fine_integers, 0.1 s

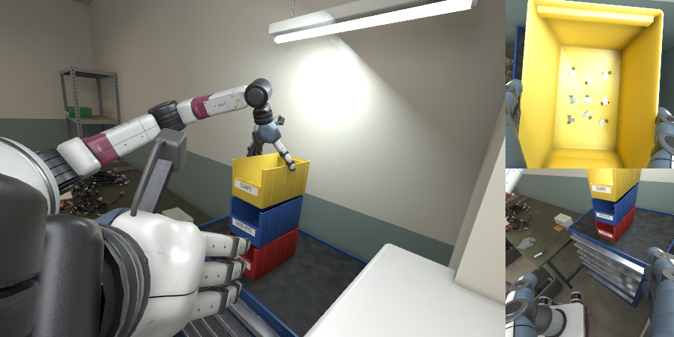R 465 -76 393, -4 87 -49, 99 -3 -13, 126, tips 0 -75 145, 23 74 147, 0 74 147, -23 74 147. L 611 466 377, 27 26 -93, 70 -71 0, 126, tips 0 83 140, 23 -81 142, 0 -82 141, -23 -84 139. Camera 544 -293 553, 1 97 -26, 100 1 7
46459,-7592,39284,-16308,-14653,-8120,12610,0,-7529,14510,2303,7362,14675,0,7362,14675,-2303,7362,14675,61132,46590,37744,-27286,-11144,-5329,12610,0,8320,14011,2303,-8115,14220,0,-8239,14125,-2303,-8434,13888

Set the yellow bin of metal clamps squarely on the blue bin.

46419,-7632,39299,-16308,-14650,-8125,12610,0,-7528,14510,2303,7361,14675,0,7361,14675,-2303,7361,14675,60909,46618,37344,-27225,-11257,-5317,12610,0,5005,15028,2303,-6010,14922,0,-5955,14917,-2303,-7605,14291
